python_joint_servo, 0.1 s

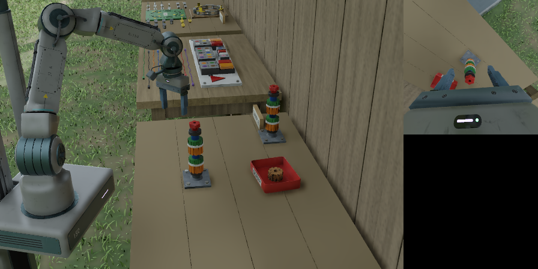R joints -101 31 -62 100 30 66 146, 333 403 329, 1 1 -100, -90 44 0, 80. Torso joints 593. Base. Camera 787 -1048 1006, -21 86 -46, 97 23 -3
arm.servo_j([-1.763, 0.546, -1.081, 1.748, 0.529, 1.159, 2.555])
arm.gripper.move(0.080)
torso.move(0.593)
base.move(0.000, 0.000, 0.000)

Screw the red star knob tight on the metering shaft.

arm.servo_j([-1.774, 0.535, -1.086, 1.757, 0.516, 1.160, 2.550])
